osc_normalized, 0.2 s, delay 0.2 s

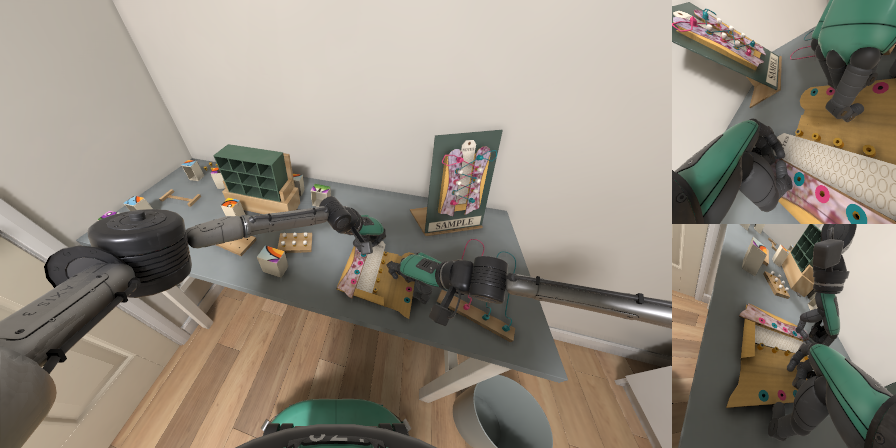R 400 -176 12, 9 2 -100, 75 65 8, 32, tips 15 15 108, 16 79 109, 6 43 74, -10 40 66, -21 39 59. L 533 -100 2, 5 -2 -100, -49 87 -5, 0, tips 16 -38 101, 19 -57 104, 6 -43 72, -10 -40 64, -22 -40 59. Base. Head 0 41. Camera 116 0 538, 70 0 -72, 0 -100 0

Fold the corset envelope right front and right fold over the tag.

[0.004, 0.001, 0.017, 0.000, 0.000, 0.000, 0.38, 0.000, 0.000, 0.000, 0.000, 0.000, 0.000, 0.000, 0.000, 0.000, 0.000, 0.000, 0.000, 0.000, 0.000, 0.000, 0.000, 0.000, 0.000, 0.000, 0.000, 0.000, 0.94, 0.000, 0.000, 0.000, 0.000, 0.000, 0.000, 0.000, 0.000, 0.000, 0.000, 0.000, 0.000, 0.000, 0.000, 0.000, 0.000, 0.000, 0.000, 0.000, 0.000]
